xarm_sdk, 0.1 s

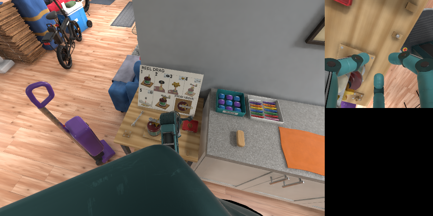R 262 396 143, -1 0 -100, -71 -70 1, 37, tips 0 -27 153, 23 13 152, -24 14 153. Base. Head 66 54. Camera 60 66 898, 24 54 -81, 91 -41 0
arm.set_servo_cartesian([262.2, 395.6, 143.1, 179.7, 0.1, -45.3])
arm.set_gripper_position(215)
arm.move_thumb(0.0, -27.0, 152.7)
arm.move_index(23.3, 13.4, 152.2)
arm.move_middle(-23.5, 13.6, 152.6)
base.move(0.0, 0.0, 0.0)
head.move(65.9, 54.0)

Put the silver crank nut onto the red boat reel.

arm.set_servo_cartesian([264.1, 363.9, 96.6, 179.7, 0.1, -47.9])
arm.set_gripper_position(219)
arm.move_index(24.2, 14.1, 152.7)
arm.move_middle(-23.6, 13.8, 152.7)
